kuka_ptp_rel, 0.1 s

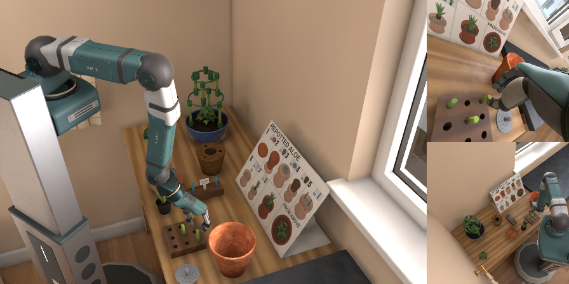R joints 76 83 109 -49 0, 174 -401 108, 0 0 -100, 24 -97 0, 24, tips 15 27 125, 21 66 126, 4 67 125. Torso joints 926. Base. Camera -568 -1023 1164, 65 47 -60, 57 -82 -3

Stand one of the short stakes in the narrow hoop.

PTP_REL {A1 -0.04, A2 1.53, A3 -1.60, A4 0.08, A5 0.03}
GRIP(17.9)
SET_thumb({thumb_x -0.2, thumb_y 6.0, thumb_z 0.3})
SET_index({index_x 0.0, index_y -6.0, index_z 0.4})
SET_middle({middle_x 0.0, middle_y -4.5, middle_z 0.0})
